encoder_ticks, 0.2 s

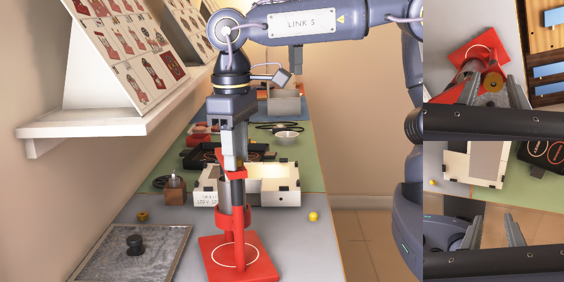R joints -5 7 11 77 -21 101 -2, 401 -247 319, 0 0 -100, 26 -97 0, 32. L joints -27 29 -32 66 -6 88 160, 518 244 237, 0 0 -100, 32 95 0, 40. Torso joints 478. Base. Camera 430 1012 500, 16 -95 -28, -99 -15 -7
1996,2125,2176,2927,1807,3197,2021,32,1746,2373,1689,2803,1985,3052,3868,40,478,0,0,2048

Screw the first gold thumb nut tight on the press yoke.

1996,2125,2176,2927,1807,3197,2021,32,1747,2374,1689,2802,1985,3053,3867,25,478,0,0,2048
